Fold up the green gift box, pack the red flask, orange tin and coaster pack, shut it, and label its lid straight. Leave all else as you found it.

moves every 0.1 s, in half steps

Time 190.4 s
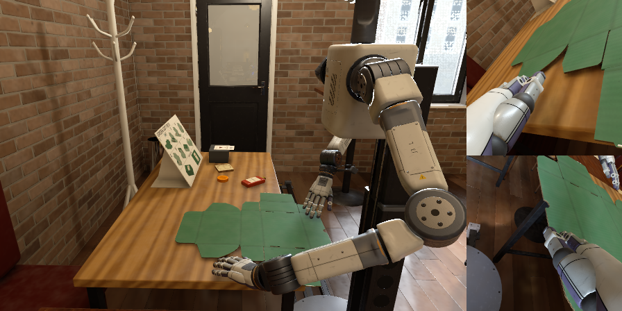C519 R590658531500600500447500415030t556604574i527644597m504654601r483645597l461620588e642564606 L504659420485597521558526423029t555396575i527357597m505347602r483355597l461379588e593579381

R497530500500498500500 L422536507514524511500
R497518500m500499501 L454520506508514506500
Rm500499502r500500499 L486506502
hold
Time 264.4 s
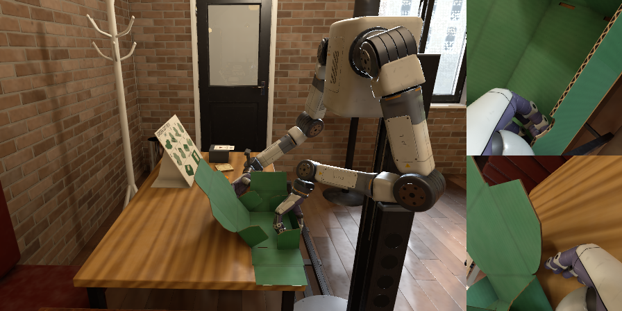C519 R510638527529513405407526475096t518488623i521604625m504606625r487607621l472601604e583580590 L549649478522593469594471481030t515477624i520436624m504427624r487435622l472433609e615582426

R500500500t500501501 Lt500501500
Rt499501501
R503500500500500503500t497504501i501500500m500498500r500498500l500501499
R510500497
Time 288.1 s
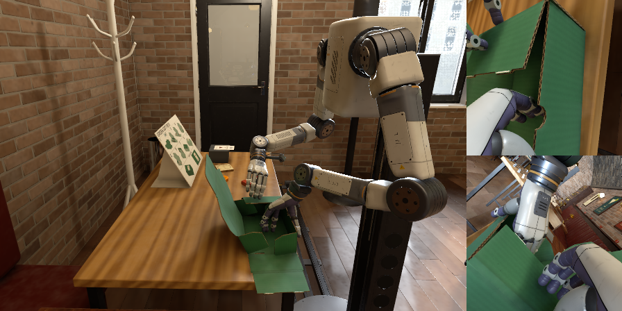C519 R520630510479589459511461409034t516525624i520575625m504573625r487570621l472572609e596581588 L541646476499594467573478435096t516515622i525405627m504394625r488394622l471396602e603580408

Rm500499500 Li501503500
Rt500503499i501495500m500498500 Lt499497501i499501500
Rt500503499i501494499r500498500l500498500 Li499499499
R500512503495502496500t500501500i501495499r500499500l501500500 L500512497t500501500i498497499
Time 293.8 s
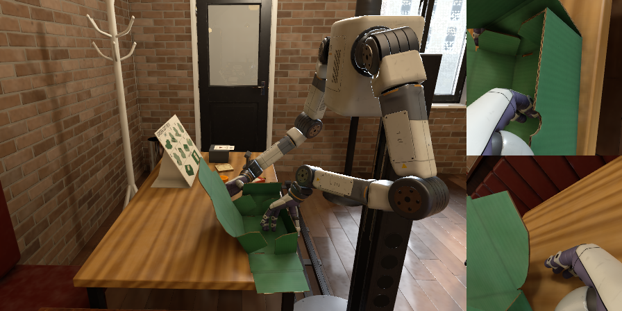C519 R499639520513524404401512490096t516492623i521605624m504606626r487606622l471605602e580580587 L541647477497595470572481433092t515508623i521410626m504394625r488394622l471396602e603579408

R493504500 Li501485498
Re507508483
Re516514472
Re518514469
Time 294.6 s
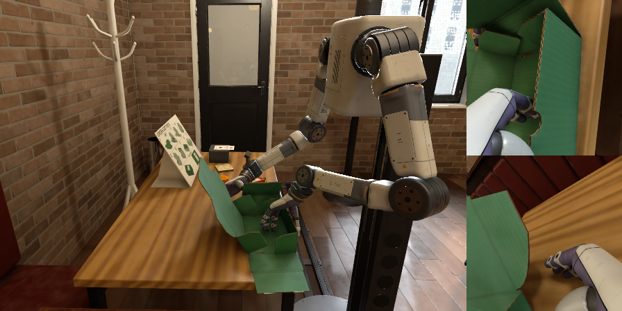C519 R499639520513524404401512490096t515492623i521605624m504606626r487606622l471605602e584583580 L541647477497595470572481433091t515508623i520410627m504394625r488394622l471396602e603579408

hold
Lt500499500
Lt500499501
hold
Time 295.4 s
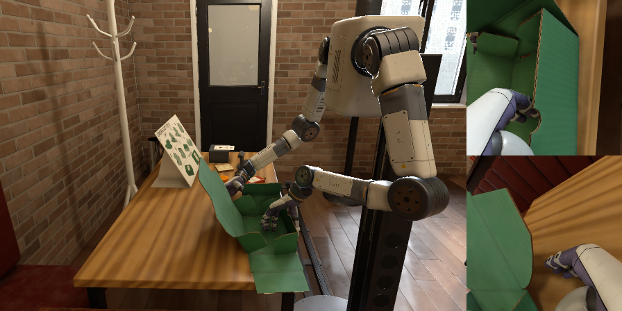C519 R498639517528520406405519476096t515492623i521605624m504606626r487606622l472605602e576582580 L541647477496595470570481431091t516507624i520410627m504394625r488394622l471396602e602579407

R486500482496474482500 L494532485488500493500t499501499
R487500483496474485500t502502501i500498501m500497500r500498500l500498501 Lt499500500
R495500486499482492500 Lt499501500
R506502492498492499500t501505502i500496501m500495500r500496500l500497502
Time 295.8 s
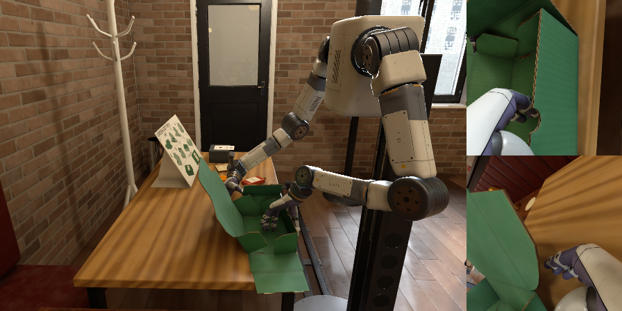C519 R498638514543515411411526461095t516493624i521603625m504604625r487604622l472603603e564580577 L541647477495595469569481430092t515508623i521410627m504394625r488394622l471396602e602579406

R516504499500496503500m500497500
R517504500500498503500i500496500m500497500r500497500l501500500 Li502481496
R516502499500498503500t499503501i500499501m500501500r500497500l501498501 L495532486
R516502499499498504500t499508501i500497501m500499500r500495500l501496502
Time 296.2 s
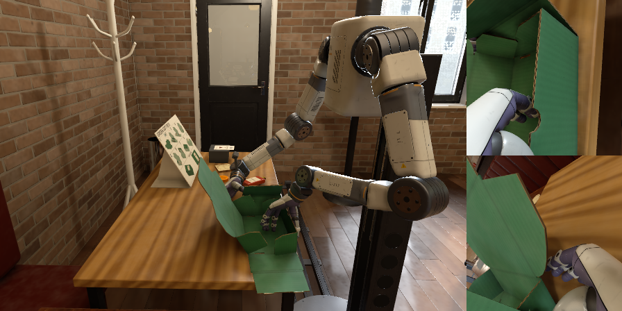C519 R503638515544516412411523460088t515498625i521600626m504601625r487600622l472601604e567580579 L541647477495595469569481430092t515508623i521410627m504394625r488394622l471396602e602579406

R517502500498500509500t500517501i500492502m500496500
R517502500498500513500t501523500i500488502m500494500
R519504501496500515500t501524499i500488502m500493501r500498500l500499501
R519502501495500516500t501524497i500487501m500493501l500498501
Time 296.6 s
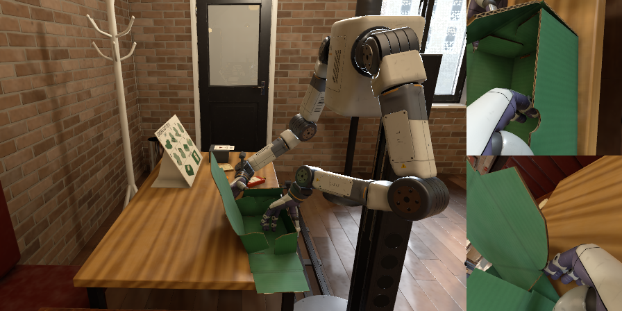C519 R508638515543518412410513459055t516521626i521589628m504595626r487596622l473597606e573581580 L541647477495595469569481430092t515508623i520409627m504394625r488394622l471396602e602579406

R522502501495500516500t501514497i500491500m500496500
R520502500496498519500t500510497i500492499m500486498r500496500l500496502 Li502481495
R522502501496498519500t500499499i500497499m500489499r500495500
R520502503497500518500t499485501i500500498m500496499r500495500l500497501
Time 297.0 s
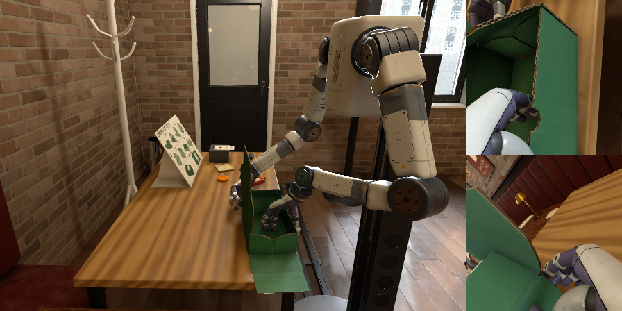C519 R513638515540522411409499458038t516532623i521585627m504584625r487592622l473593608e578583580 L541647477495595469569481430092t515509623i521409625m504394625r488394622l471396602e602579406

R514502501497500510500t499474502i500504498m500505500r500496500l500497501 L495530486
Rt499476501m500504500 Lt500499500i502482497
R502500494i501499499 Li502483498
R501500488i501497500 Li502484498
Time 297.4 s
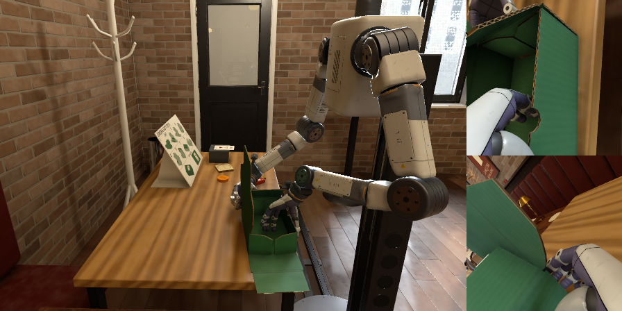C519 R514637515539523411409496459070t515506624i520591625m504590625r487589622l473591609e581583579 L541647477495595469569481430091t516508623i521410626m504394625r488394622l471396602e602579406

R499500484i501496500
R500498483500498500500m500498500 Li502484497
R500498483i501495500m500497500
R500500483i501494501
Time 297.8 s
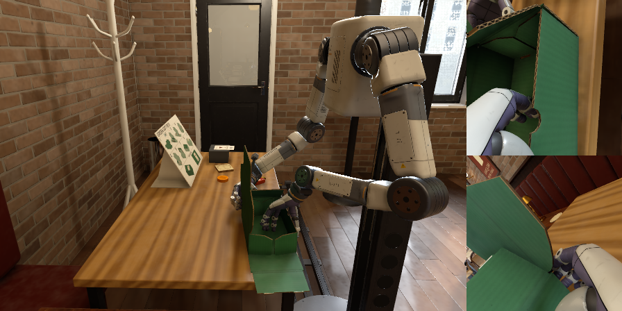C519 R514637513539523411409495459070t515505624i521591624m504590625r487589622l473591609e582583579 L541647477495595469569481430091t516508623i521410627m504394625r488394622l471396602e602579406

R501502486m501497501 Li502483496
Ri501494501
Ri501494501 Li502482496
Rt500502501i501494501m500497500
Ri500493501 Li502483497
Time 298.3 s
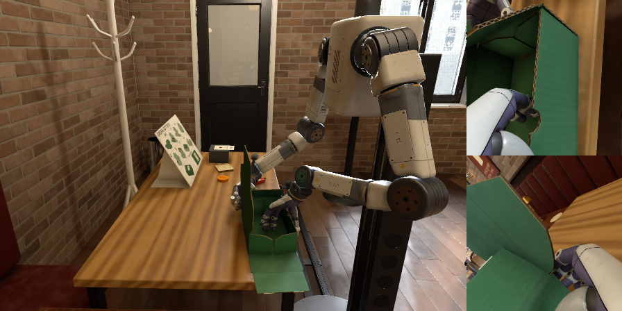C519 R514637513539523411409495459070t515504624i521590625m504589626r487589622l473591609e582583579 L541647477495595469569481430091t516508623i521410626m504394625r488394622l471396602e602579406

hold
Rt501501500i500496500m500498499r500498500l500498501
Rt501506500r500495500l500495501 Li502484498
Rt501513500i500493500m500497500 Lt501500500
Rt501517500i500491501m500495500 Li502485498
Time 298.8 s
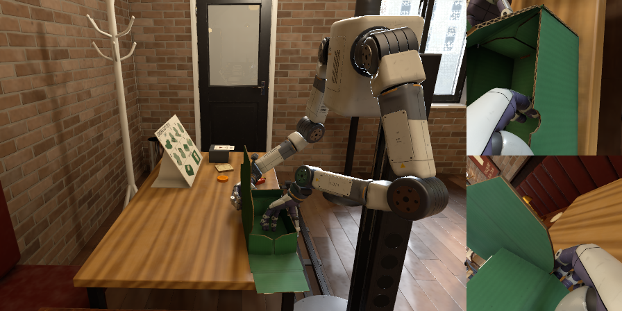C519 R514637513539523411409495459069t515505625i521590625m504589625r487586622l473586610e581583579 L541647477495595469569481430091t516508623i520411627m504394625r488394622l471396602e602579406

Rt501513500i500492501m500496500 Li502484497
R502504494500512497500t501510500i500493501 Li502483496
R503504500502528494500t501508500i500494500m500497500r500499500e555502506 Li502482496
R506506502503536492500t501508500i500495500r500499500
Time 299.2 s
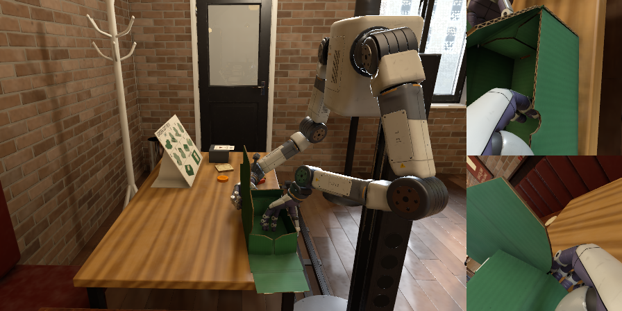C519 R514637514532523408406497466066t514507625i521589626m504588625r487586622l473586610e586583580 L541647477495595469569481430091t517508623i520411627m504394625r488394622l471396602e602579406

R506506502503540492500t502507500m500497500l500499500 Li502481496
R503506502503542492500t502505500r500499500
R503506500503542492500t502503500i500498500m500497500
R501506498502542494500t502502500m500498500
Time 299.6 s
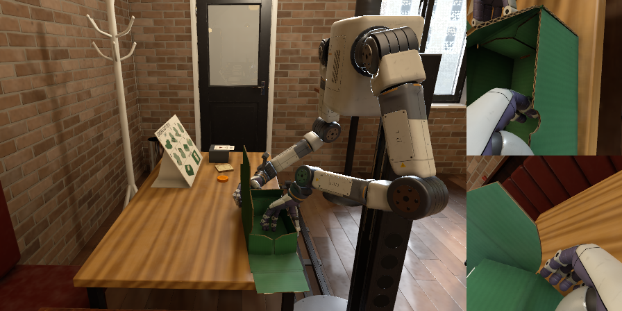C519 R514637517508525403400502492065t513507624i521587626m504586625r487585622l473585610e601583579 L541647477495595469569481430091t517508623i520410627m504394625r488394622l471396602e602579406

R500506497504540495500m500502500r500503500l500501500
R498504493504530495500t502499500i500502500m500503500r500504500l500504500 Lt499502500i503481496
Rr500503500 L494532485490498493500t499504500
R494504485498506499500t502499501
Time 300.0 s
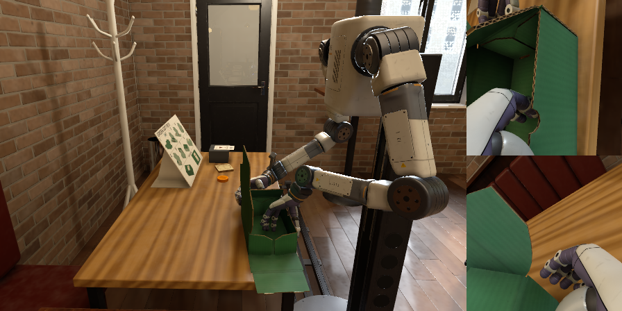C519 R515637519491527404401504511067t513506624i521588626m504588625r487589622l472588609e610583575 L541647477495595469569481430093t516510623i520410627m504394625r488394622l471396602e602579406

Rl500502499 Lt499502500
Rt503499501 L496530485
hold
Rt503499500 Li504481495
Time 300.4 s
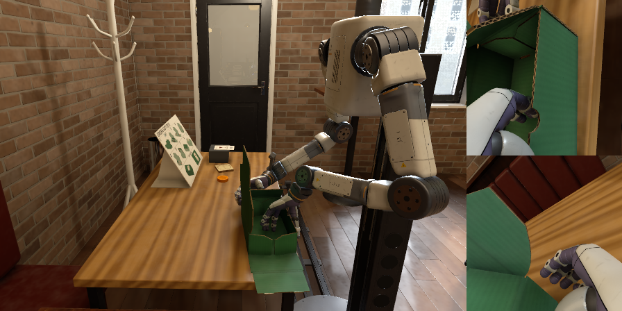C519 R514637519491526404401504511068t514505625i521588626m504588625r487589622l473587610e610583575 L541647477495595469569481430096t515513623i520410627m504394625r488394622l471396602e602578406

R495502496500500500500 L494502498500500500500
Rt504500500 Lt499499500i504481496
Li501492499
Li498501502
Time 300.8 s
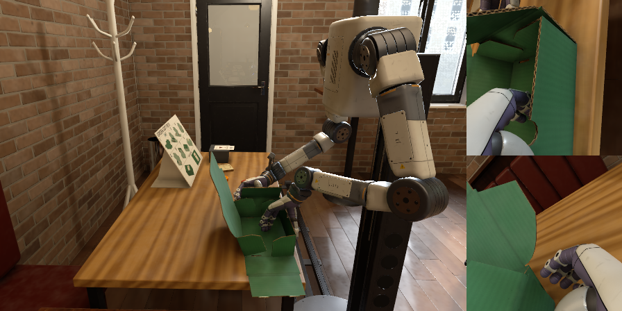C519 R513638518491526404401504510068t517505625i521588626m504588625r487589622l473587610e610583575 L540647476495595470569482430096t515512623i523390623m504394625r488394622l471396602e602579406

Rt501499500 Li497504502
Rt500499500 Lt500499500
hold
Rt499500500 Lt501500500
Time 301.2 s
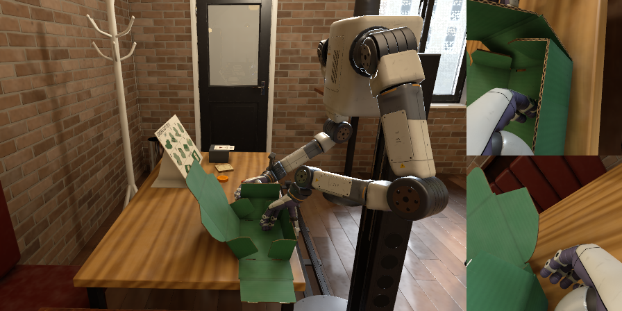C519 R514638518491526404401504511068t517505625i521588626m504588625r487589622l473587610e610583575 L540647477495595469569481430096t515511623i521394624m504394625r488394622l471396602e602579406

hold
Lt500501500
Rt499500500
hold
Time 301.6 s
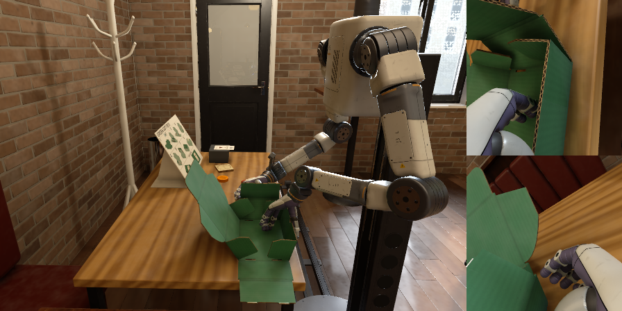C519 R514637518491526404401504511068t515505625i521588626m504588625r487589622l473587610e610583575 L540647477495595469569481430096t515512623i521394624m504394625r488394622l471396602e602579406

hold
hold
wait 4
Rt500500499
hold
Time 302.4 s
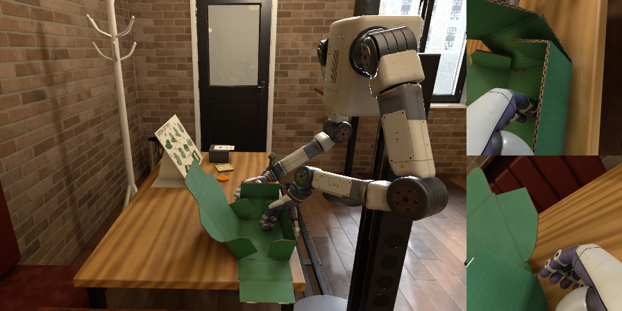C519 R514638518491526404401504511068t515505624i521588626m504588625r487589622l473587610e610583575 L540647477495595469569481430096t515512623i521394624m504394625r488394622l471396602e602579406

hold
hold
hold
Rt500501501
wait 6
Rt500499500
hold
hold
